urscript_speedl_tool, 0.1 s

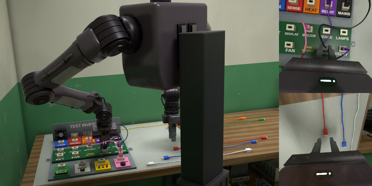R 131 538 1353, 0 100 0, 18 0 -98, 30. L -186 548 1326, -10 88 46, 98 0 21, 17. Base. Camera 1442, -1 23 97, 100 5 0

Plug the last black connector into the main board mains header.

speedl(in_tool([-0.001, 0.008, 0.052, 0.00, 0.00, 0.00]), a=5) # right
rq_move(186) # right
speedl(in_tool([0.004, 0.004, -0.004, 0.00, 0.00, 0.00]), a=5) # left
rq_move(255) # left
set_base([0.000, 0.000, 0.00])
